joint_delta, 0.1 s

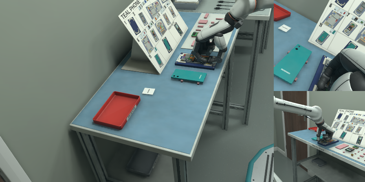R joints 13 -16 118 9 52 -35, 535 -13 12, -1 17 -98, 100 0 -1, 0, tips 24 51 154, 26 81 156, 9 62 103, -14 57 91, -30 56 83. Torso joints 281. Base. Camera 300 976 710, 41 -66 -63, -90 -41 -15

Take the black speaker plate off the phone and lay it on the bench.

R499501498499501501500t500504499i500496499m500500496r500500496l500501497 B500500500
